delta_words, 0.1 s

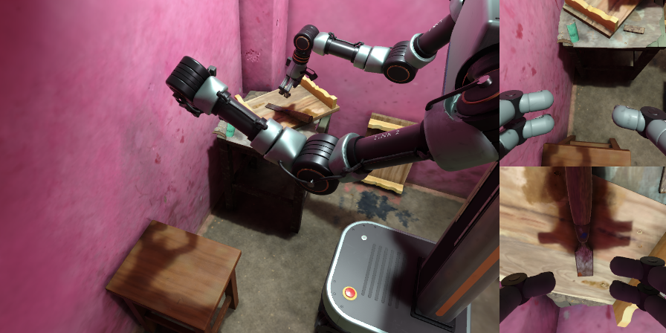R 138 799 1145, -17 98 13, -60 0 -80, 44, tips 0 -31 129, 12 30 131, -12 30 131. L -116 590 749, 7 82 57, 92 17 -36, 48, tips 0 33 129, 12 -32 130, -12 -32 130. Camera 1421, -2 73 68, 100 2 0

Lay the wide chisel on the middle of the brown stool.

R down 21 close 1t500500500i500500499m500500499 L down 21 open 1t500500500i500499500m500499500
